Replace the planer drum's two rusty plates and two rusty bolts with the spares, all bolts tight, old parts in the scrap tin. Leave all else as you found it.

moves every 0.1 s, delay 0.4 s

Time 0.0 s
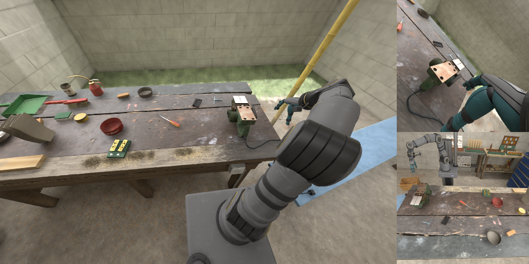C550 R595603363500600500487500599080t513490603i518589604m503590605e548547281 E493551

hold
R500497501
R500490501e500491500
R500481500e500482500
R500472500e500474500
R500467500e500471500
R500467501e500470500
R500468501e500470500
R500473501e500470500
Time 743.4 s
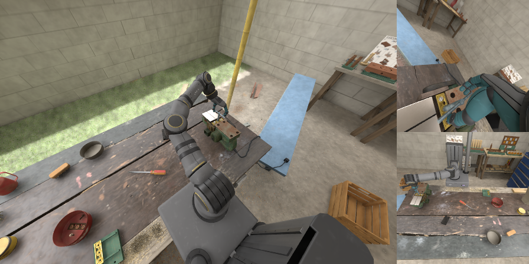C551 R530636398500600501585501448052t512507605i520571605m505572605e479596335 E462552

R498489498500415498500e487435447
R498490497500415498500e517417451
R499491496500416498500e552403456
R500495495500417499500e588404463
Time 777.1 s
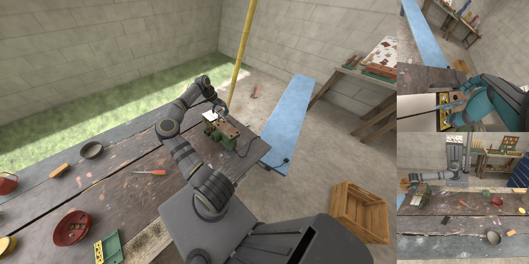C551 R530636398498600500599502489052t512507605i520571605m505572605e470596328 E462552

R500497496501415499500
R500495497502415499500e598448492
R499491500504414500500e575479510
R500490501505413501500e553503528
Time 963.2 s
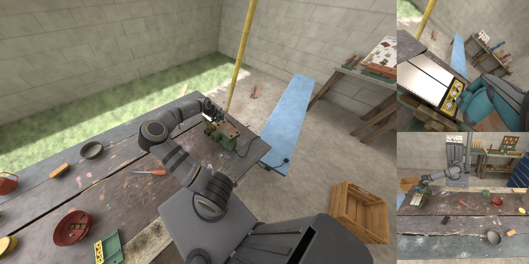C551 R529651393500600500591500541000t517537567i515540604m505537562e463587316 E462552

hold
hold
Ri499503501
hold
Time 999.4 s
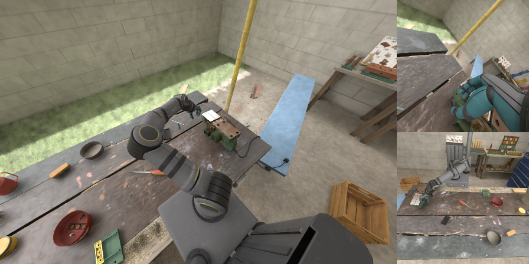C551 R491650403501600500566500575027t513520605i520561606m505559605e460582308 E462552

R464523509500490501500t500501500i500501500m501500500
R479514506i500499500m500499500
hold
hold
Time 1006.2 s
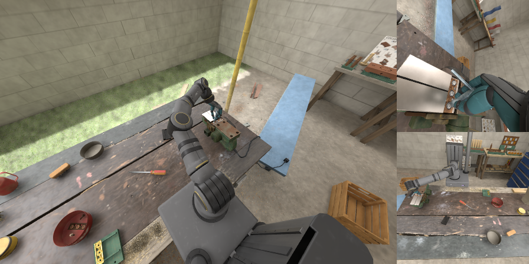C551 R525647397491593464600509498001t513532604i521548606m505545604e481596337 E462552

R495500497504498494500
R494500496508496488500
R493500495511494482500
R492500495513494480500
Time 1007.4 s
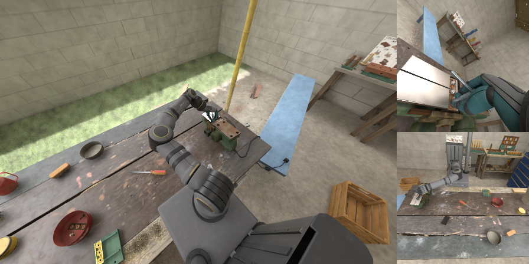C551 R522648395520596483598480506001t513532604i521548606m505545604e464601324 E462552

R504499494510500507500
R504499494510500506500
R504499494510500506500
R504500495510500506500
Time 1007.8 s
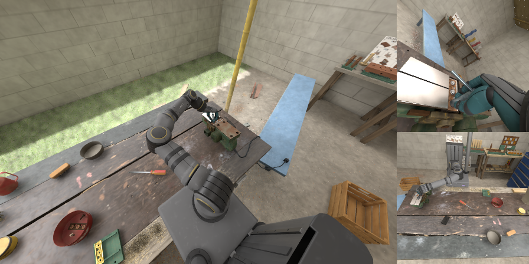C551 R522649395518598487598482505001t513532604i521548606m505545604e463601322 E462552

R504500495510500506500
R504500495509500506500
R502500497504500503500
R500500500499500500500
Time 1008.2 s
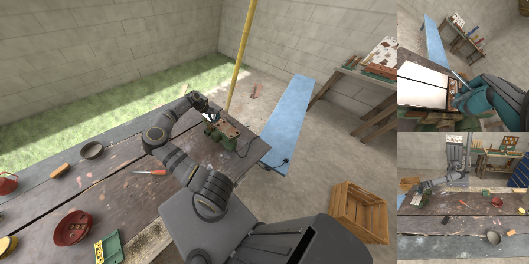C551 R523648394511599498599489504001t513532604i521548606m505545604e461597319 E462552

hold
R499500502497500498500
hold
hold
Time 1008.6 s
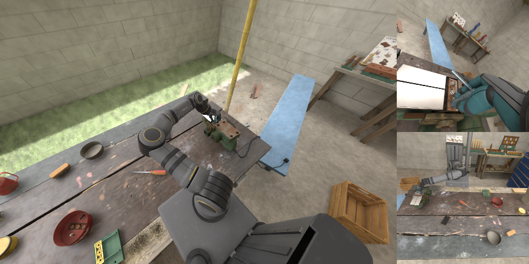C551 R524648392505600507600494503001t513532604i521548606m505545604e460594316 E462552

hold
hold
Rt501505499i498495499m500499500
Rt500501500i500499500m500499500
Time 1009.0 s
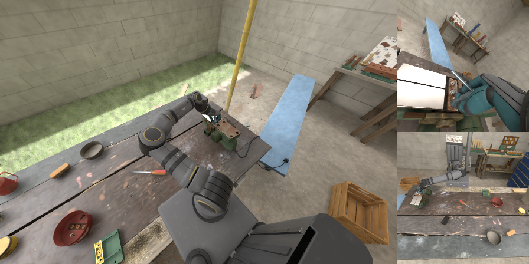C551 R524648393507600504600493503001t513532604i521548606m505545604e460595317 E462552

Rt500499500i500501500m500501500
Rt500498500i500501500m500502500
Rt500498500i500502500m500503500
Rt500497500i500503500m500504500
Rt500492500i500508499m500511500
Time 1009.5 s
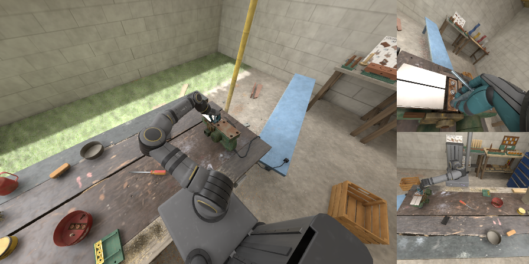C551 R524648393507600504600493503002t513532605i521549606m505545605e460595317 E462552

Rt500490500i499511498m500515500
R501500500i499508499m500512501
Ri499503500m501505501
Rm501500501
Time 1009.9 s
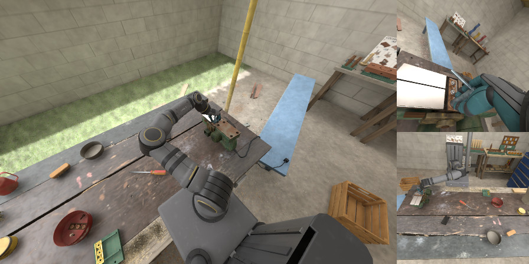C551 R524648393507600504600493503007t512530605i521551606m505547604e460595317 E462552

hold
R501494500499500502500t500495500i500504500m500504500
R501483500498500504500t500489500i500510500m500510500
R502473500497500505500t500487500i500512500m500512500
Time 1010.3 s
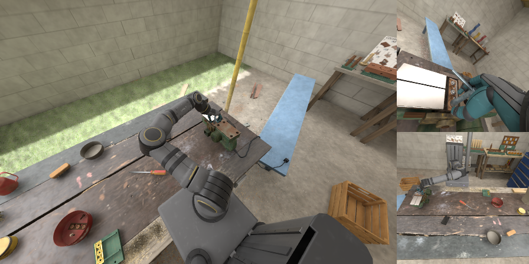C551 R524648393507600504600493503027t512520605i520560605m505560605e460595317 E462552

R503468499497500506500
R502472500497500505500
R502482500
R501491500
hold
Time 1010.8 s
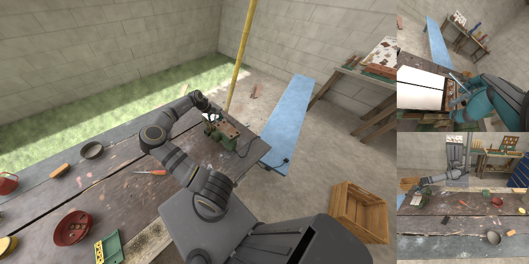C551 R524645392504600503600495503043t512512605i520567605m506568606e461592317 E462552

hold
hold
hold
hold
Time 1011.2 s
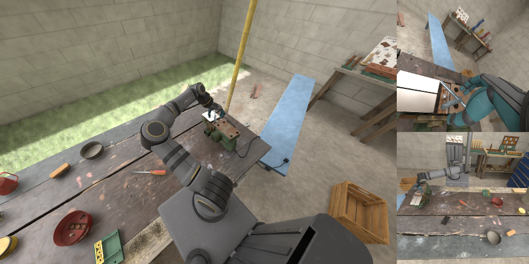C551 R524638392500600500600500504052t512507605i520572605m506572606e464587318 E462552

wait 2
R501500500500477500500e496488486
R502499500500454500500
R503499500500434500500
R503499499500427500500
R503502500500426500500
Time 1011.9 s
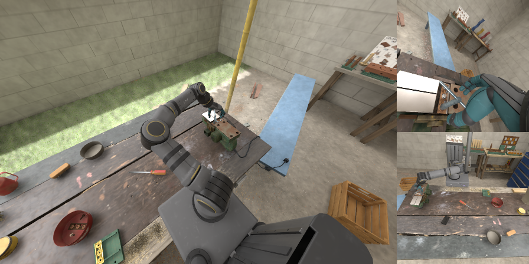C551 R524638392500600500600500504052t512506605i520572605m506572606e464587318 E462552

R502503500500428500500
R501501501501432500500e610435483
R500496503503436500500
R500491504504439500500
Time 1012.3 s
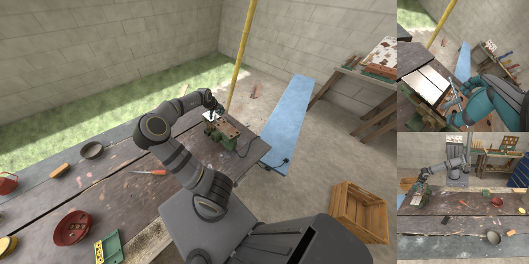C551 R525638392499600499578502562053t512506605i520572605m506572606e467573310 E462552

R500490505504436500500
R500491505503430500500
R499494506503425501500
R499496505502422502500
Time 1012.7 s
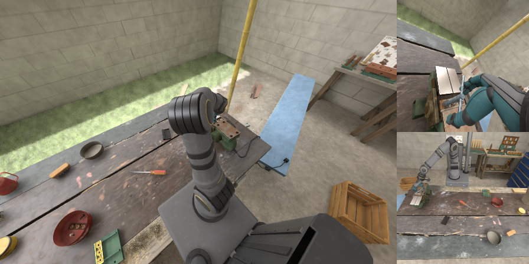C551 R525640392499600496519504598053t512506605i520572605m506572606e496551306 E462552

R498498504501421503500
R499499502500423503500
R499500500499441502500
R500500499499466502500
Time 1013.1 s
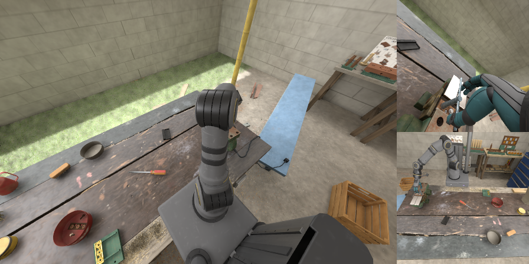C551 R525638393502600499450502587053t512506605i520572605m506572606e510551310 E462552

R501499498499506501500
R501498499500541501500e488479475
R502495498500566500500
R501492498500578500500
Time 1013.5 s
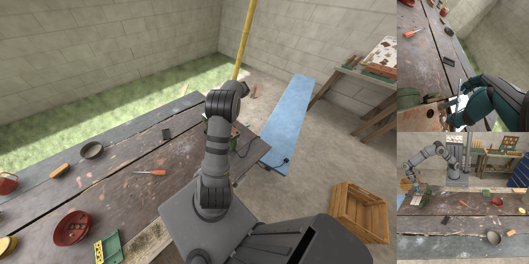C551 R525637394501600500405501531053t512506605i520572605m506572606e517560323 E462552

R502491497500578500500
R502490496501573500500
R501491496501568500500e478485462
R500492498501563500500
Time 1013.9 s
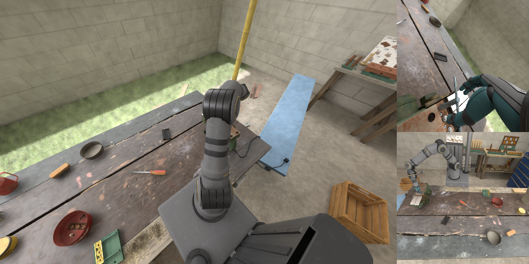C551 R525637394501600500422501562053t512506605i520572605m506572606e515557320 E462552

R499492500502560500500
R499493501502560499500
R498492502502566498500
R498491502502573497500
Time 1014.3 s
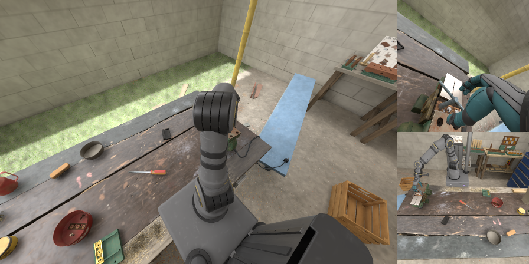C551 R526635392500600498487502599053t512506605i520572605m506572606e509549305 E462552

R496490502502579496500
R495492502502583496500
R495496501501585497500
R496499500500586497500
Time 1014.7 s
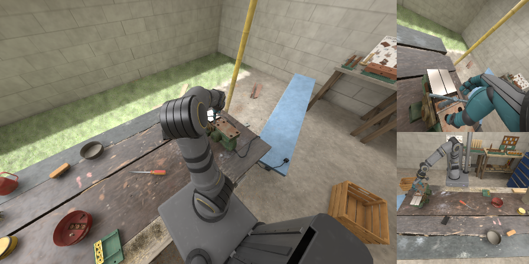C551 R526634392498600497549504587053t512506605i520572605m506572606e492552303 E462552

R497501500499587498500
R497503499498581498500
R498507499498560498500
R499511498
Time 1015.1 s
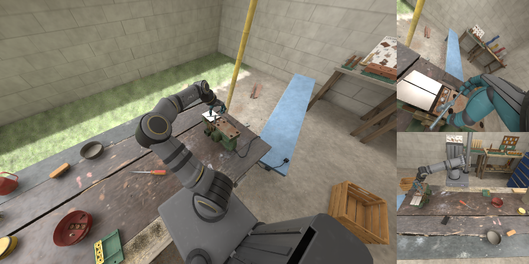C551 R525632393498600500598502520053t512506605i520572605m506572606e467574312 E462552

R499515498
R500517499499500500500
R501513500499475501500e480500484
R501508500500450501500e465488464
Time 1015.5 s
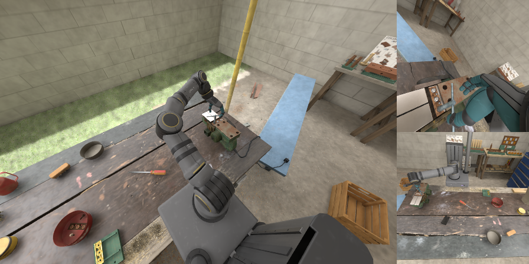C551 R524632392500600501584501446053t512506605i520572605m506572606e474588329 E462552

R502503499500430500500
R502499498500419499500
R503499498500415499500
R503500499500414498500
